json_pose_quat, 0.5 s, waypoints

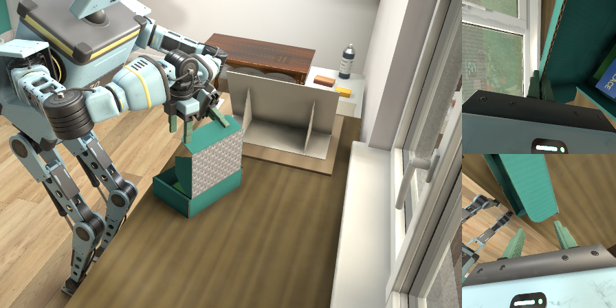R 507 -165 287, -1 0 -100, 89 -45 -1, 60. L 576 -4 251, 85 -28 -44, -42 14 -90, 2. Base. Camera 1047 -1182 1002, -29 78 -56, 92 39 7
{"right": {"position": [0.507, -0.165, 0.287], "rotation": [0.002, -0.850, -0.526, 0.002], "gripper": 0.060}, "left": {"position": [0.576, -0.004, 0.251], "rotation": [0.309, -0.497, 0.688, -0.429], "gripper": 0.002}, "base": [0.000, 0.000, 0.000]}

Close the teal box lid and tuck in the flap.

{"right": {"position": [0.560, -0.106, 0.266], "rotation": [-0.002, -0.814, -0.581, -0.001]}, "left": {"position": [0.576, -0.004, 0.233], "rotation": [0.390, -0.431, 0.599, -0.551], "gripper": 0.000}}
